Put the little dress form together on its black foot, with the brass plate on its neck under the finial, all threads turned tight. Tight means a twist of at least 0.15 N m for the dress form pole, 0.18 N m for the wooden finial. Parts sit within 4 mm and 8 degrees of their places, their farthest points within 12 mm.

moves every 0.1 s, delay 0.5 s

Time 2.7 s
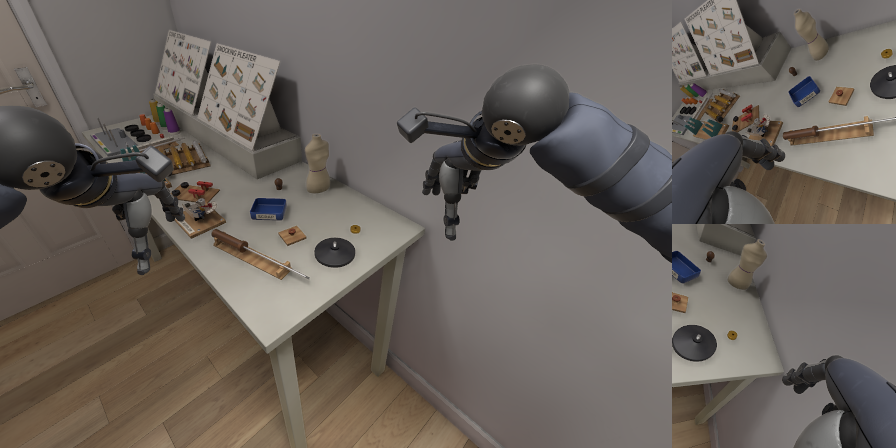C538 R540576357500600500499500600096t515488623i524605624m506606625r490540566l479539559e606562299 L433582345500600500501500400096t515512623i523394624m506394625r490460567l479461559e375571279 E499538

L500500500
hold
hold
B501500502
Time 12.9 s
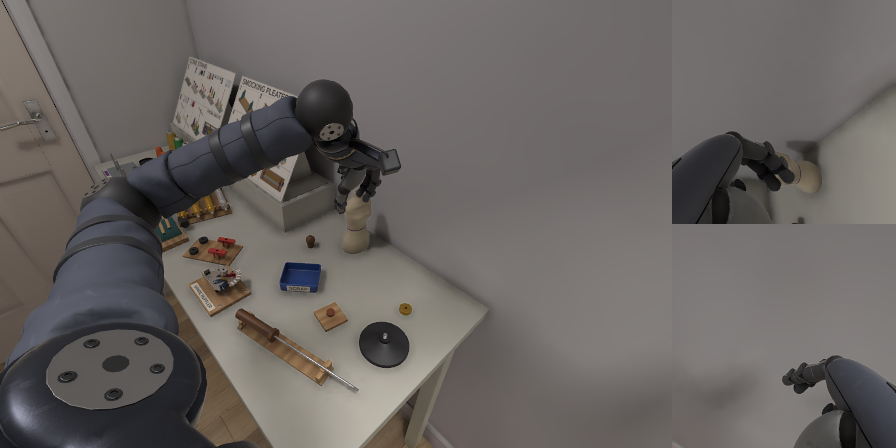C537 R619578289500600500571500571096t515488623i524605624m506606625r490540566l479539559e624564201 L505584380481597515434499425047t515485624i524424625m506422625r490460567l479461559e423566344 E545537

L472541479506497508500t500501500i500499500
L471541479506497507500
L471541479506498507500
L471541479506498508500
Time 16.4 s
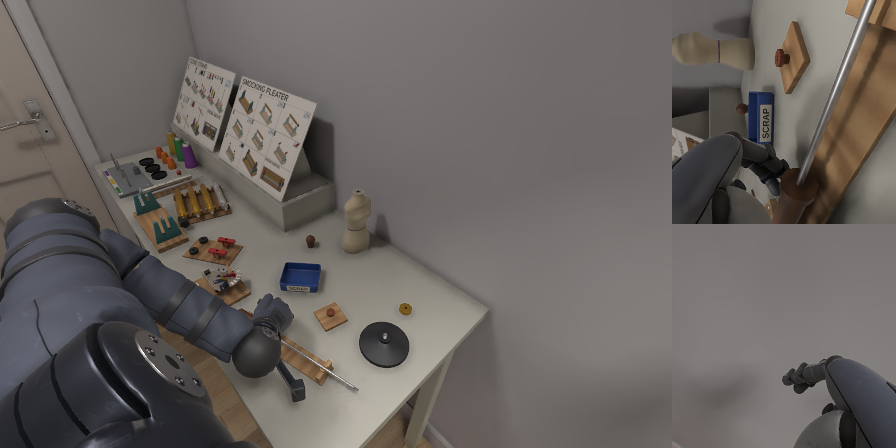C537 R619578289500600500571500571096t515488623i524605624m506606625r490540566l479539559e624564201 L459653360445574538444500417035t515478624i524429625m507428625r490460566l479461559e408568334 E545537

Lt500495500i500505500m500505500
Lt499500500i500506500m499500500
Lt500495498i499502499m499503498
Lt501489497i499503498m499505497r500500497l500499498
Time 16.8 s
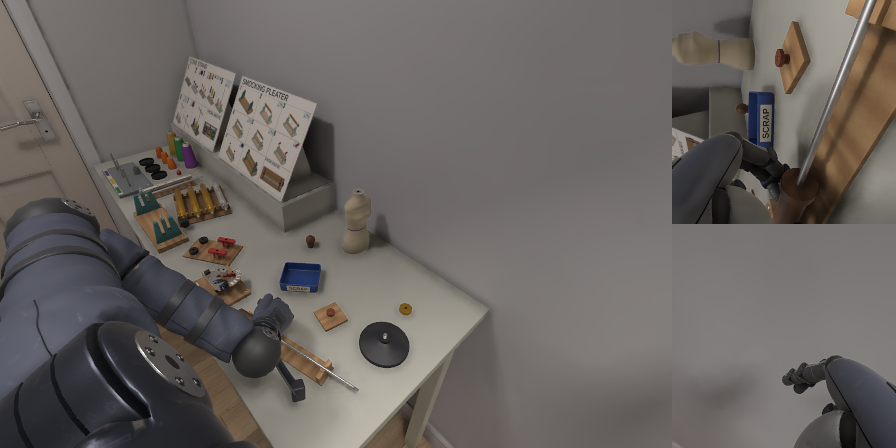C537 R619578289500600500571500571096t515488623i524605624m506606625r490540566l479539559e624564201 L459653360445574538444500417023t515473625i524435625m507435625r490460566l479461559e408567334 E545537

Lt501486496i499503498l501500497
L500498500t501490498m500504499r500500497l501500497
L500495500r500500497l501500498
L500487500i499505499r500500497l500500498
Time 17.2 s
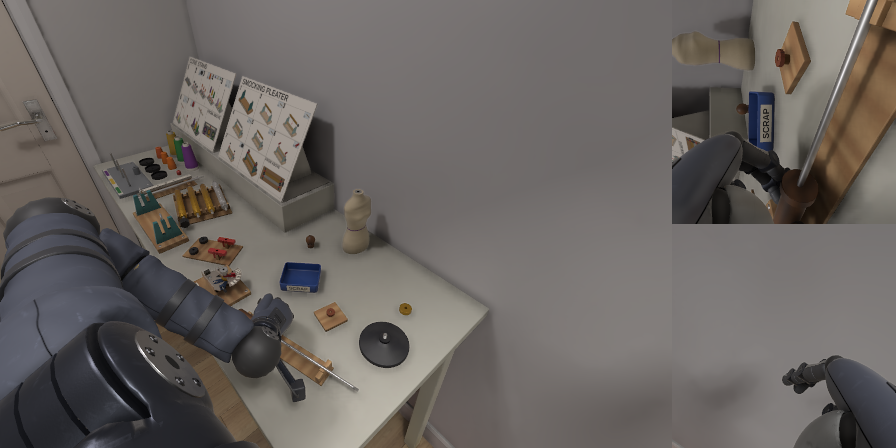C537 R619578289500600500571500571096t515488623i524605624m506606625r490540566l479539559e624564201 L459653360445574538444500417021t515473625i524439626m506437626r490460566l479461559e408567334 E545537

L501479500r500500497l500500498
L502470500500499499500t500490497m500505498r500500497l500500498
L503464501499499498500t500489497i499506498m500506498l500499498
L507466505499498495500t500487497r500499497l500499498
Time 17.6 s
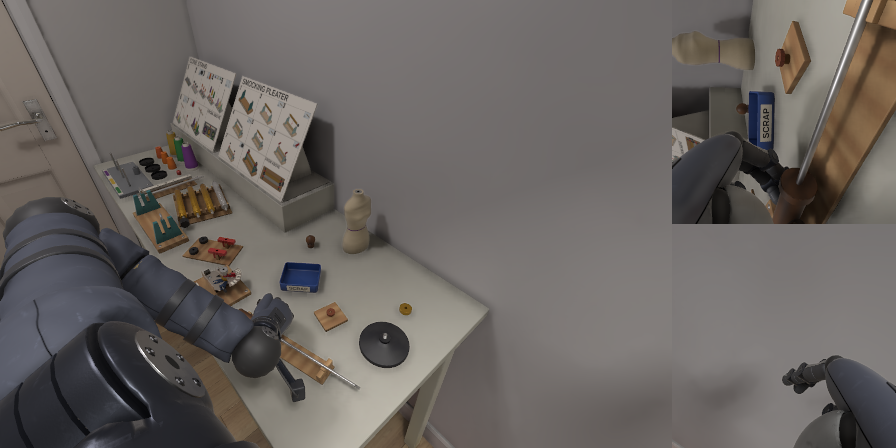C537 R619578289500600500571500571096t515488623i524605624m506606625r490540566l479539559e624564201 L459652360445574538444500417019t516471624i524438625m506437625r490460562l479461556e408567333 E545537

L511473509499496492500
L517482513498494489500l500499499
L521489516498493486500r500499499l500499499
L523494518498493484500
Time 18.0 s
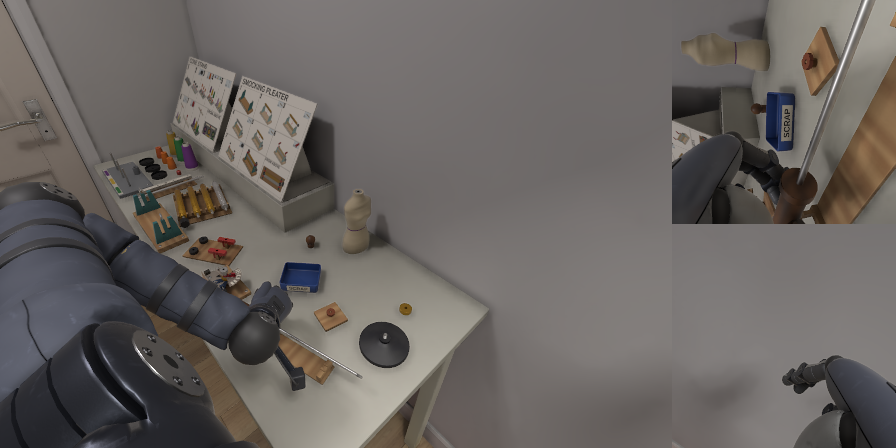C537 R619578289500600500571500571096t515488623i524605624m506606625r490540566l479539559e624564201 L460640360445575537444501417019t516471624i524438626m506437625r490460559l479461553e406558332 E545537

L524495519498493484500
L524495518498493484500i499506498r499499499l500499499
L524496517498493484500
L523496518498493484500
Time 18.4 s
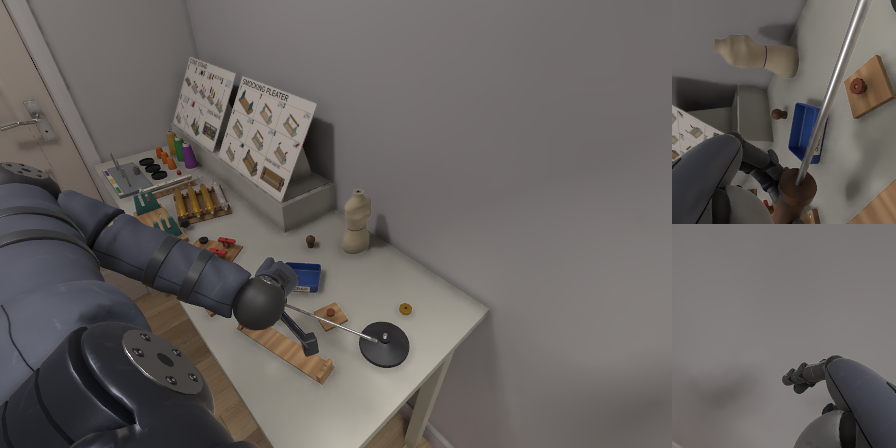C537 R619578289500600500571500571096t515488623i524605624m506606625r490540566l479539559e624564201 L467632365455584531452507413018t515471625i524438625m506437625r490459557l478459552e405554331 E545537

L523496518498492484500
L523496518498492483500
L523496516498493483500
L523497510498493484500
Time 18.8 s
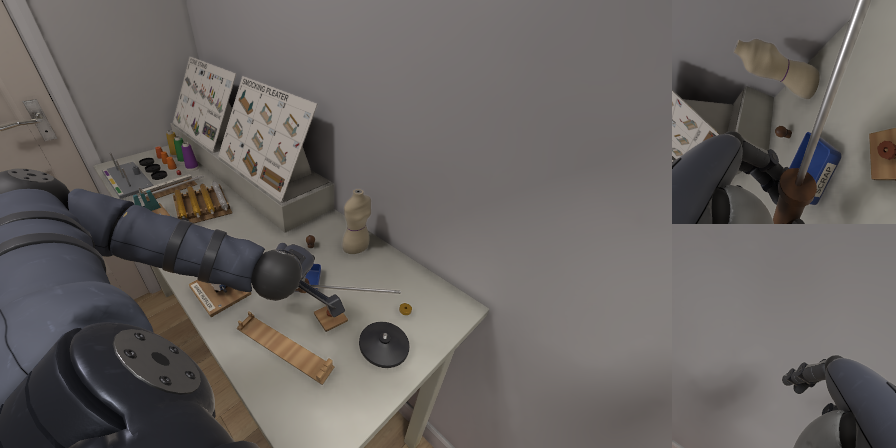C537 R619578289500600500571500571096t515488623i524605624m506606625r490540566l479539559e624564201 L478631373474593524464514408018t515471625i524438625m506437625r490458556l478458551e407558333 E545537

L522497503498492484500
L521498494498492484500
L521499487498493483500
L521500481498493483500e505505503
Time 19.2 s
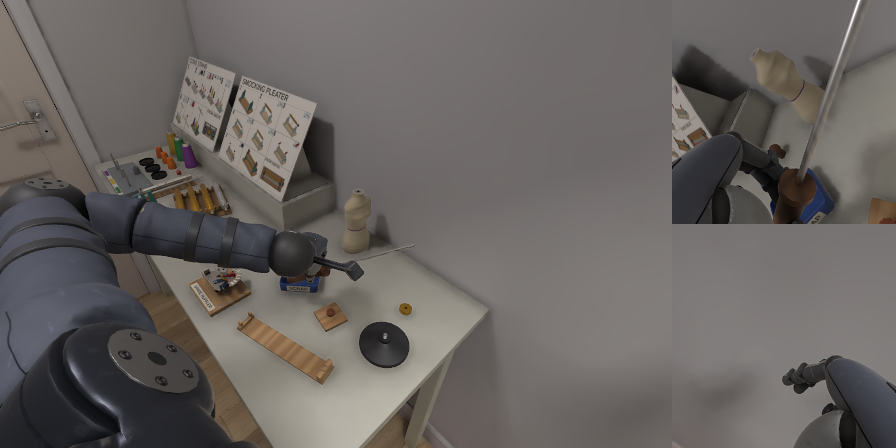C537 R619578289500600500571500571096t515488623i524605624m506606625r490540566l479539559e624564201 L489629380495598519479518404018t515471625i524438625m506437625r490458556l478458551e409562335 E545537

L520500478498492484500e506506504
L520500478498492484500
L520502477498493484500
L520501477498493484500
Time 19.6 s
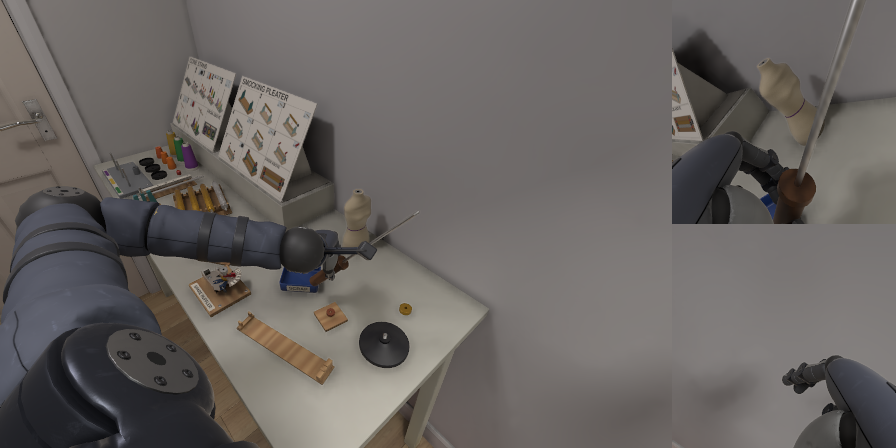C537 R619578289500600500571500571096t515488623i524605624m506606625r490540566l479539559e624564201 L500629378517597516495517402018t515471625i524438625m506437625r490458556l478458551e412566336 E545537

L520501477497492483500
L520501477497492483500
L520501478498493484500
L518501480498494486500
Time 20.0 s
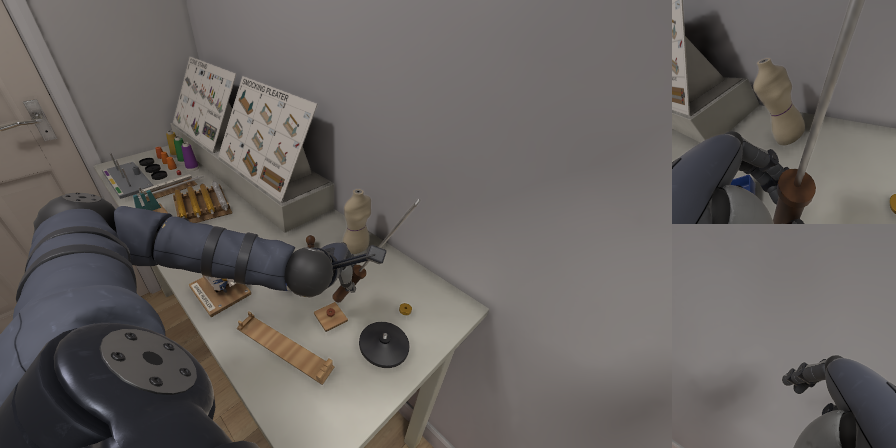C537 R619578289500600500571500571096t515488623i524605624m506606625r490540566l479539559e624564201 L509629369539591517510514401018t515471625i524438625m506437625r490458556l478458551e414570338 E545537

L515501483498494488500t502487496r500499500
L511500488499496491500
L507500492499498495500
L503500496499499498500
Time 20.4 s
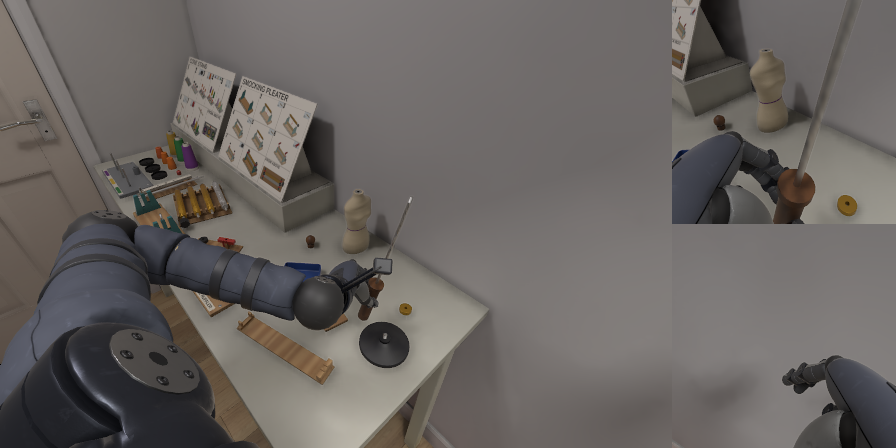C537 R619578289500600500571500571096t515488623i524605624m506606625r490540566l479539559e624564201 L519629359558579519524506403018t515471625i524438625m506437625r490458556l478458551e419579339 E545537

hold
hold
L499503500501500501500
L499506501502500501500
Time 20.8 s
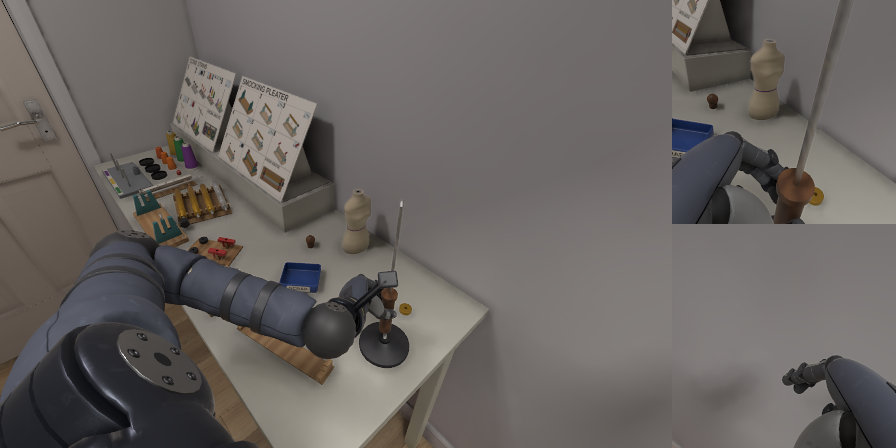C537 R619578289500600500571500571096t515488623i524605624m506606625r490540566l479539559e624564201 L524629354567571521530500405018t515471624i524438625m506437626r490457556l478458551e423586339 E545537

L500507500502500501500
L500506500502500501500
L499504500
hold
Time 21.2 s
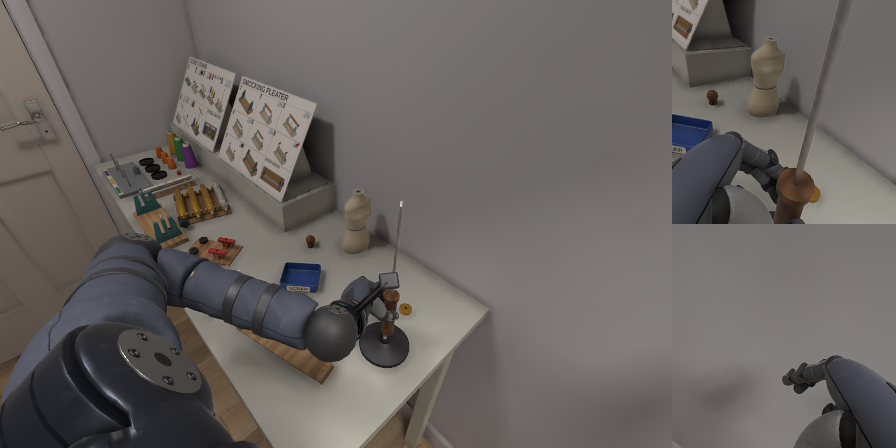C537 R619578289500600500571500571096t515488623i524605624m506606625r490540566l479539559e624564201 L524629353567571522531500405018t515471624i524438625m506437626r490457556l478458551e423586339 E545537

L500500500
hold
hold
hold
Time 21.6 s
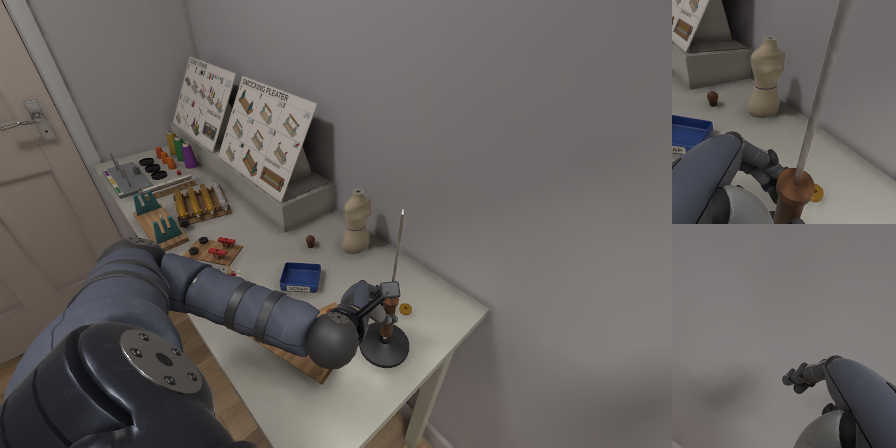C537 R619578289500600500571500571096t515488623i524605624m506606625r490540566l479539559e624564201 L524632354566571524531503405018t515471624i524438625m506437626r490457556l478458551e424588338 E545537

L500500500
L500502500
L500504500
L500505499
L500504499
L500502500
hold
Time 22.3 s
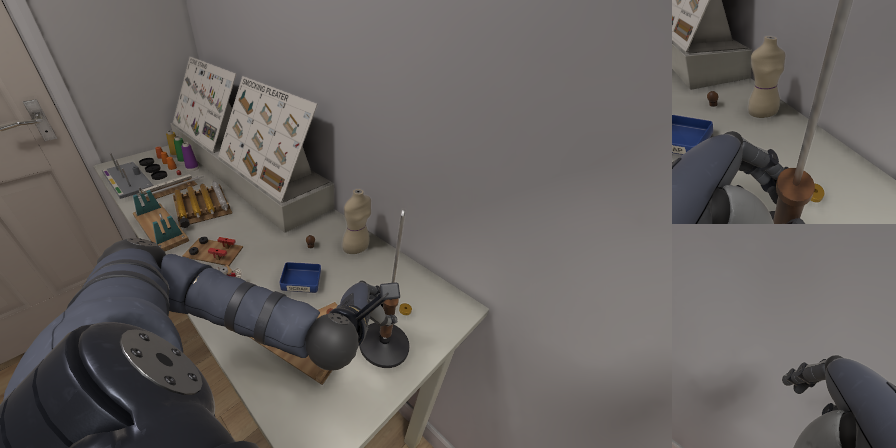C537 R619578289500600500571500571096t515488623i524605624m506606625r490540566l479539559e624564201 L524632354566571524531503405018t515471624i524438625m506437626r490457556l478458551e424588338 E545537

L500500500
hold
hold
L500500500
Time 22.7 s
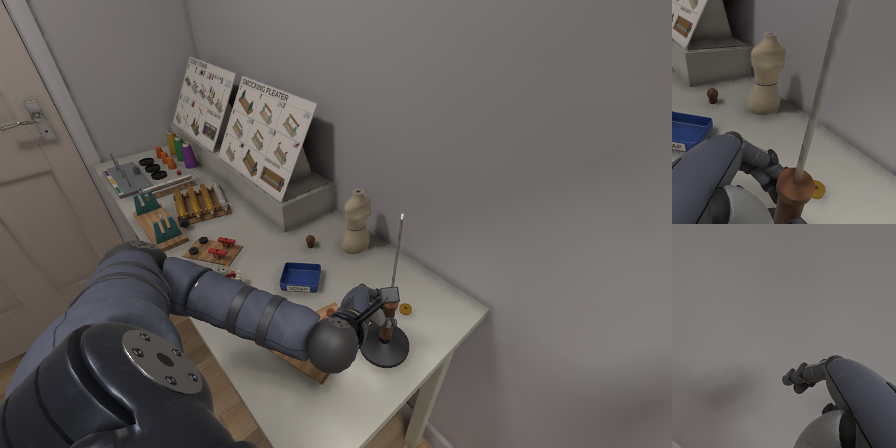C537 R619578289500600500571500571096t515488623i524605624m506606625r490540566l479539559e624564201 L524634354566571524531503405018t516470624i524438625m506437626r490457556l478458551e424589338 E545537

L500501500e502498502
L500502500
L500502500
L500503501500504501500
L500503501500509501500
L500503502500516500500t500488497
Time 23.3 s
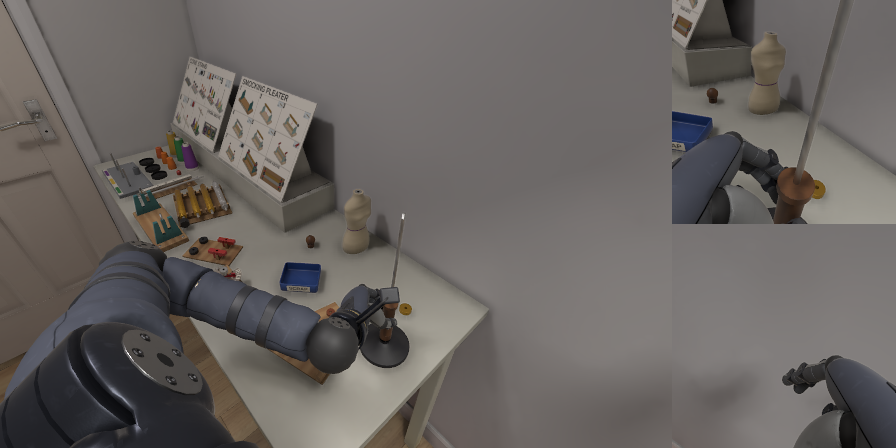C537 R619578289500600500571500571096t515488623i524605624m506606625r490540566l479539559e624564201 L524635354566571524531503405018t516471624i524438625m506437625r490457556l478458551e424589338 E545537

L500503503500523500500
L500502504500528500500
L501502504499531500500
L501502504499531501500
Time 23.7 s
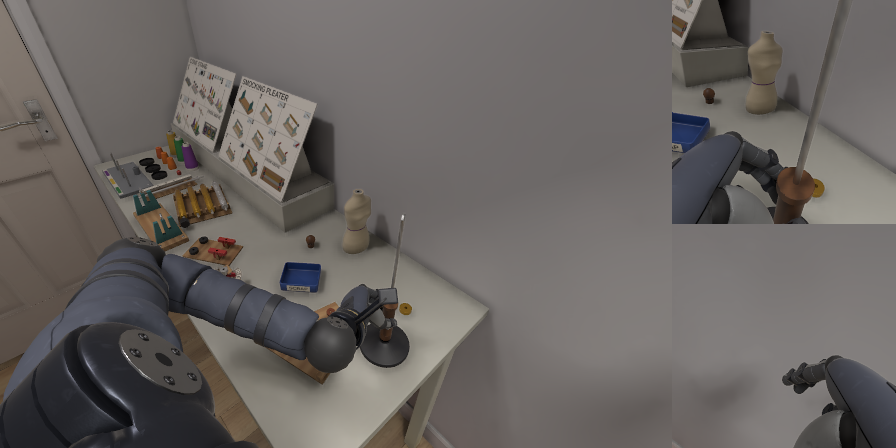C537 R619578289500600500571500571096t515488623i524605624m506606625r490540566l479539559e624564202 L524635354567571520525504403018t516471624i524438625m506437625r490457556l478458551e423586338 E545537

L501502503500528501500t498488496
L501502502500521500500
L500502501500513500500
L500502501500506500500
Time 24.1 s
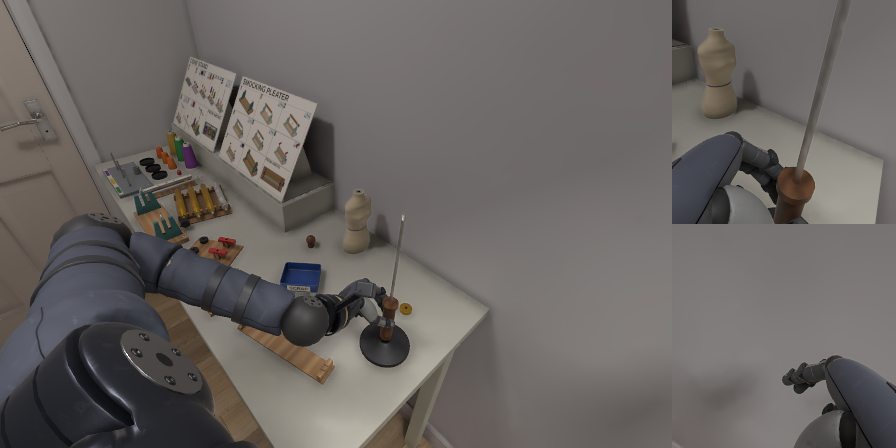C537 R619578289500600500571500571096t515488623i524605624m506606625r490540566l479539559e624564202 L525635354570571493486504401018t517471624i524438625m506437625r490457556l478458551e414573337 E545537

hold
L500502500
hold
Lt498491498i500504499m500504499
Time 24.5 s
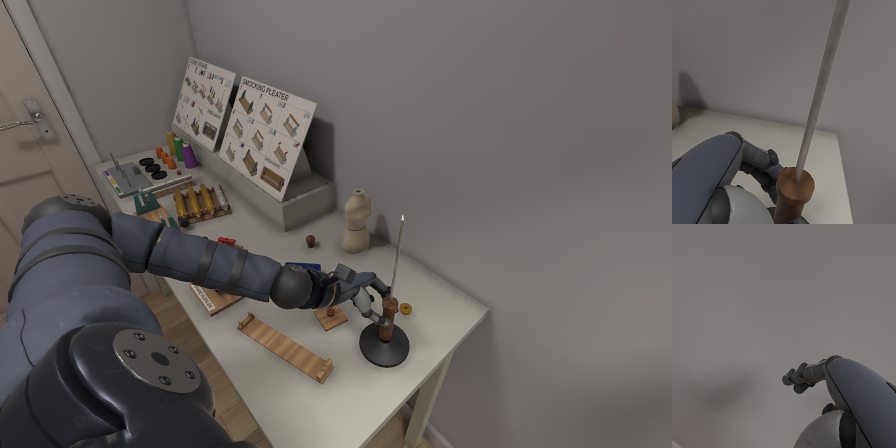C537 R619578289500600500571500571096t515488623i524605624m506606625r490540566l479539559e624564201 L525635354564572472456504410018t516471624i524438625m506437625r490457556l478458551e412568336 E545537

Lt499497500i500501500m500501500
Lt500501500i500499500m500499500
Lt500502500i500498500m500498500
Lt500503500i500497500m500497500
Lt500504500i500496500m500496500
hold
Lt499501500i500496500m500496500r500502504l501502504
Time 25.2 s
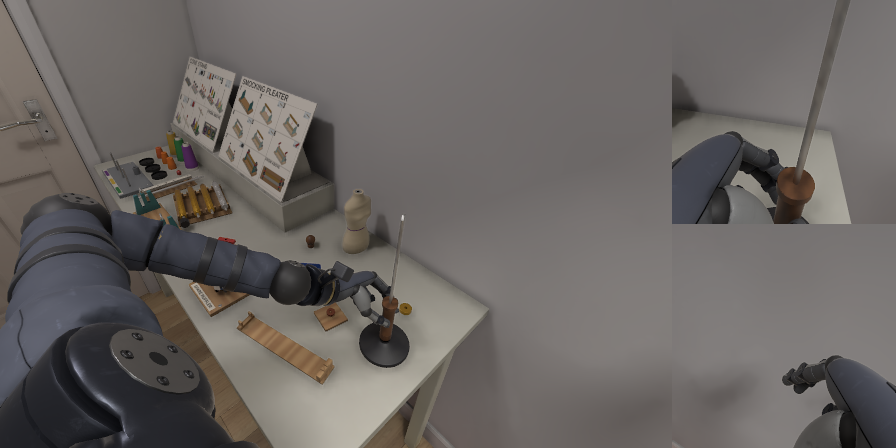C537 R619578289500600500571500571096t515488623i524605624m506606625r490540566l479539559e624564202 L525635354564571471455504411019t516472624i524438625m506437625r490457556l478458551e412568336 E545537

Lr500501503l500501503
Lt499500500r500502507l501502506
Lt499504500i500495500m500496500
L498498501t500508500i500492500m500492500r500500504l500501502
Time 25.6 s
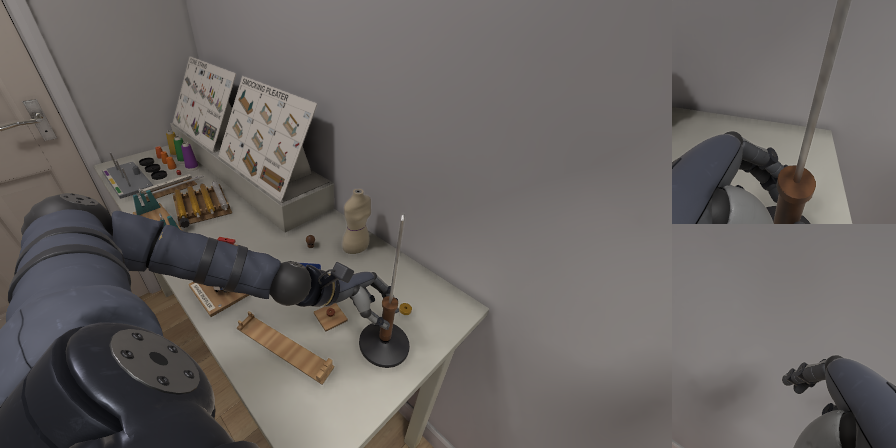C537 R619578289500600500571500571096t515488623i524605624m506606625r490540566l479539559e624564201 L524636354563572471455504411027t516475624i524434625m506433625r490457556l478458551e412568336 E545537

L495494502m500493500r500500502l500500502
L491489504r500500502
L488485506
L484482507500501500500r500500502l501500501
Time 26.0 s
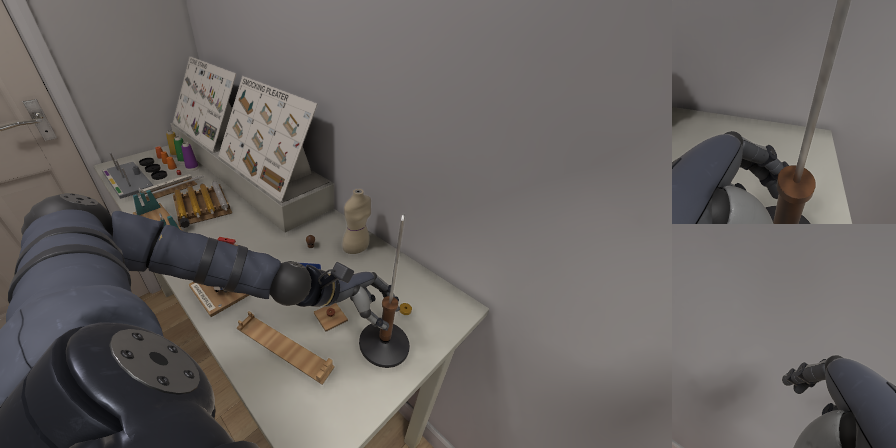C537 R619578289500600500571500571096t515488623i524605624m506606625r490540566l479539559e624564201 L525636354563572471455504411031t515476624i524431625m506430625r490459561l478460555e412568336 E545537

L482480509l501500501
L485481513501501501500
L489483517502501503500
L492486519502502504500t500498500i500501500m500501500
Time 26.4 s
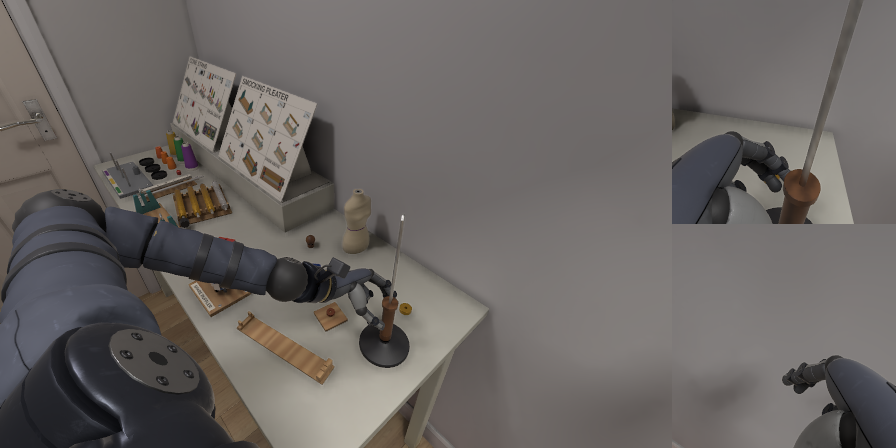C537 R619578289500600500571500571096t515488623i524605624m506606625r490540566l479539559e624564201 L522632355563572471455504411046t515483624i524423625m506423625r490459565l478461558e409563335 E545537

Re500501500 L496489521503502505500t500493500i499503500m500503500r500500498l500500499e504489503
L499490522503502505500t500498500i500501500m500501500r500501500l500500501e505493504
Re500501500 L500491523504503505500m500501500e504501504
L501489532506504507500r500500501
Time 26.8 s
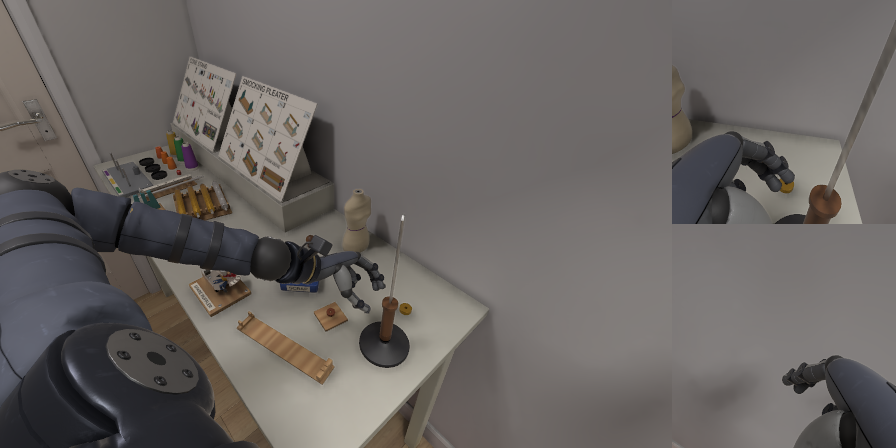C537 R619578289500600500571500571096t515488623i524605624m506606625r490540566l479539559e624564201 L515624360562573471454504412046t515484624i524423625m506422625r490459566l479461559e405555332 E545537

L501487542507505510500
L501485547508506512500
L502486548508506512500
L502487548509505512500
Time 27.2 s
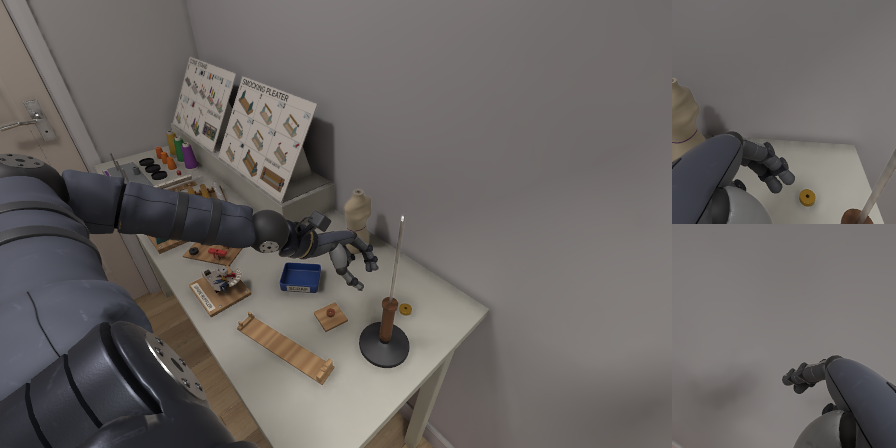C537 R619578289500600500571500571096t515488623i524605624m506606625r490540566l479539559e624565201 L513620370556578472451504413041t515480624i524425625m506424625r490460566l479461559e407553333 E545537

L503487548509505512500
L503487548509505513500
L502487547509506513500
L502487548509506513500
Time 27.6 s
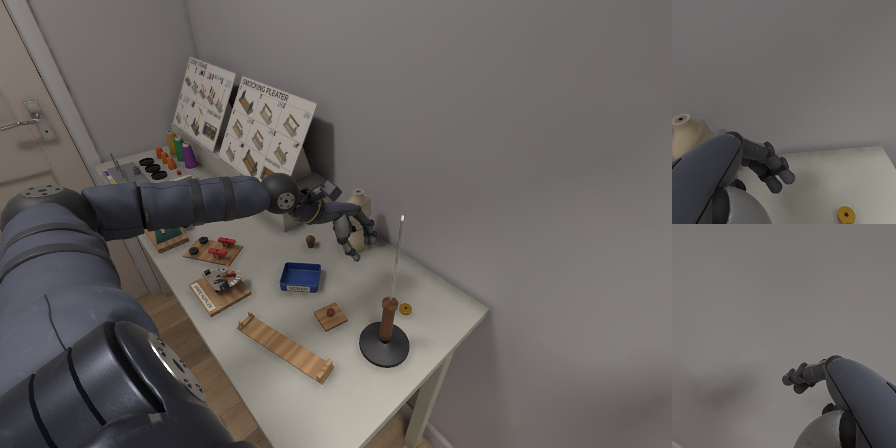C537 R619578289500600500571500571096t515488623i524605624m506606625r490540566l479539559e624565201 L513614388541588477443505418042t515482624i524424625m506424625r490460566l479461560e414573336 E545537

L502487548509505512500
L502488543508504511500
L501490537507504510500
L500492527506503508500
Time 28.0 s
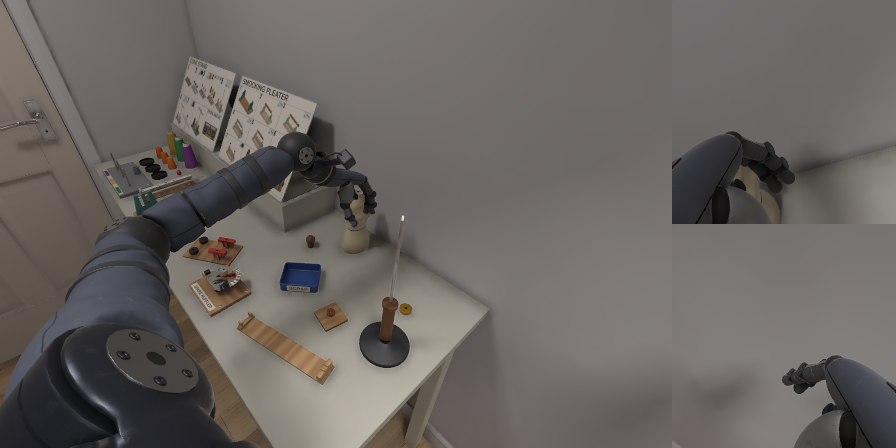C537 R619578289500600500571500571096t515488623i524605624m506606625r490540566l479539559e624565202 L514609409524596486436504424042t515482624i524424625m506424625r490460566l479461560e433582345 E545537

L499495518505501505500
L498498509
hold
L499500501
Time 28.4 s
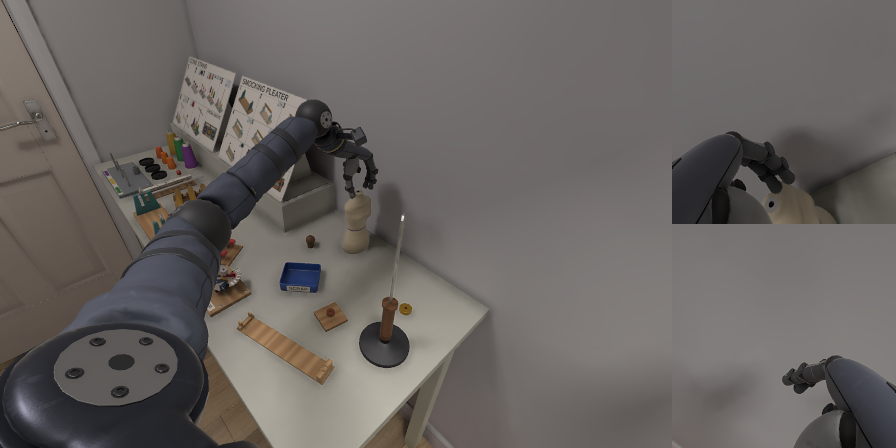C537 R619578289500600500571500571096t515488623i524605624m506606625r490540566l479539559e624564201 L514604429507600495429501430042t515482624i524424625m506424625r490460566l479461560e453576352 E545537

hold
hold
L500502500
L499506500
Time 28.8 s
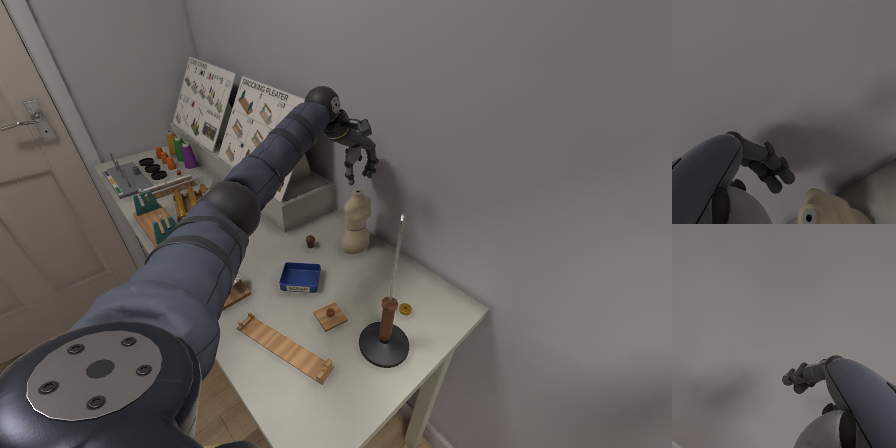C537 R619578289500600500571500571096t515488623i524605624m506606625r490540566l479539559e624565202 L514602435501600500427500431042t515482624i524424625m506424625r490460566l479461560e458573353 E545537

L499510501
L500514501
L501517501
L501517500
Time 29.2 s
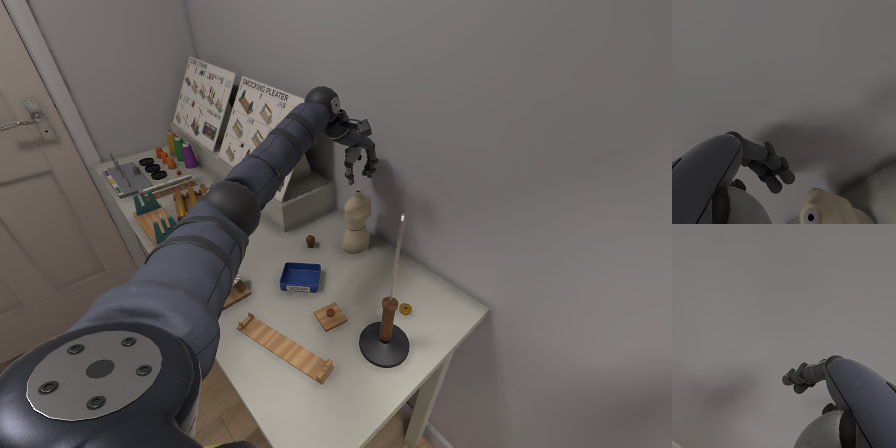C537 R619578289500600500571500571096t515488623i524605624m506606625r490540566l479539559e624565202 L514602436500600500428500431042t515482624i524424625m506424625r490460566l479461560e458573353 E545537

L500515500
L500513500
L500509500
L500506500
